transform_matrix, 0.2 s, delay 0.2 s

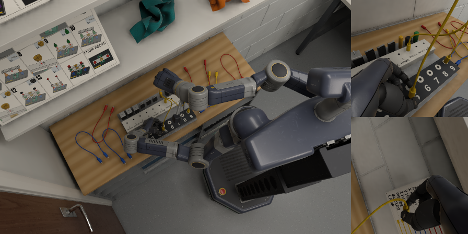R 374 434 407, 50 -6 -86, 59 75 29, 2, tips 16 35 124, 17 58 126, 7 45 63, -10 43 56, -22 41 51. L 290 473 74, -18 -63 -75, -98 12 13, 11, tips 15 -28 124, 15 -65 126, 7 -44 74, -10 -40 66, -22 -39 60. Base. Camera -116 538 1444, 31 -10 -95, -30 -96 1
right matrix: -0.630 0.592 0.503 0.374 0.658 0.750 -0.059 0.434 -0.413 0.294 -0.862 0.407; gripper: 0.002; thumb: 0.016 0.035 0.124; index: 0.017 0.058 0.126; middle: 0.007 0.045 0.063; ring: -0.010 0.043 0.056; little: -0.022 0.041 0.051
left matrix: -0.007 -0.984 -0.180 0.290 -0.765 0.121 -0.633 0.473 0.644 0.133 -0.753 0.074; gripper: 0.011; thumb: 0.015 -0.028 0.124; index: 0.015 -0.065 0.126; middle: 0.007 -0.044 0.074; ring: -0.010 -0.040 0.066; little: -0.022 -0.039 0.060
base: 0.000 0.000 0.000

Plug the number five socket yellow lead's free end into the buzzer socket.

right gripper: 0.000; thumb: 0.018 0.052 0.118; index: 0.019 0.041 0.119; middle: 0.007 0.045 0.064; ring: -0.011 0.043 0.055; little: -0.021 0.041 0.051
left gripper: 0.000; thumb: 0.015 -0.036 0.124; index: 0.016 -0.055 0.126; middle: 0.006 -0.043 0.074; little: -0.021 -0.039 0.059
